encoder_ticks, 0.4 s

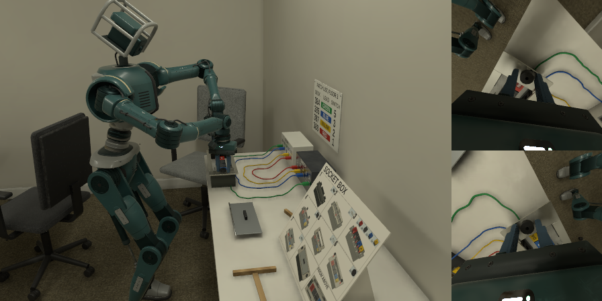R joints 71 28 -85 93 -108 87 162, 462 -92 92, 0 0 -100, -99 12 0, 34. L joints 98 43 -123 114 -96 62 -163, 393 182 91, 0 -1 -100, 81 59 0, 34. Torso joints 422. Base. Camera 726 -1610 728, -15 93 -34, 99 15 -3
2851,2362,1079,3105,824,3036,3893,34,3161,2538,652,3347,953,2758,192,34,422,0,0,2048

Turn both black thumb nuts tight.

2877,2364,1042,3108,844,3010,3433,34,3146,2543,670,3348,942,2771,662,34,422,0,0,2048
